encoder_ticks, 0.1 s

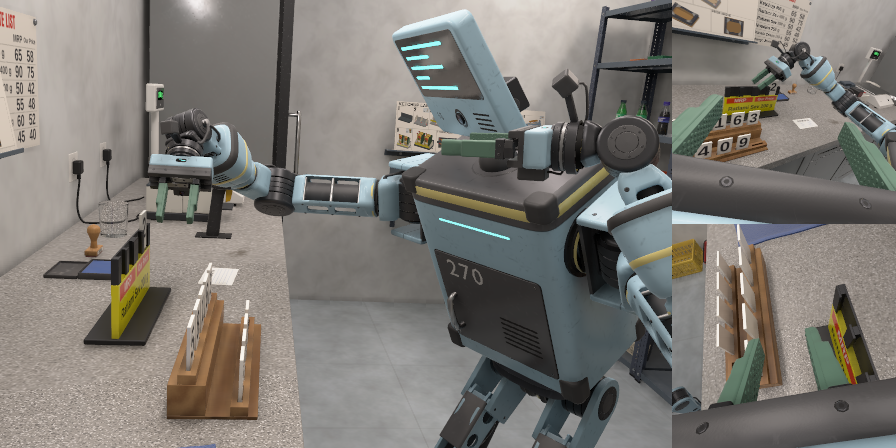R joints 109 49 -51 79 -77 79 -31, 637 -270 208, 37 65 -66, 87 -50 0, 40. L joints 89 49 -6 134 -80 62 18, 381 150 381, 41 -91 -7, -91 -41 5, 110. Torso joints 395. Base. Camera 1037 735 439, -59 -78 -21, -81 59 7
3285,2605,1471,2946,1170,2949,1693,40,3055,2605,1980,3574,1136,2757,2256,110,395,0,0,2048

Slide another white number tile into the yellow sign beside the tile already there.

3275,2568,1452,3004,1130,2902,1770,40,3055,2605,1981,3574,1136,2756,2256,110,395,0,0,2048
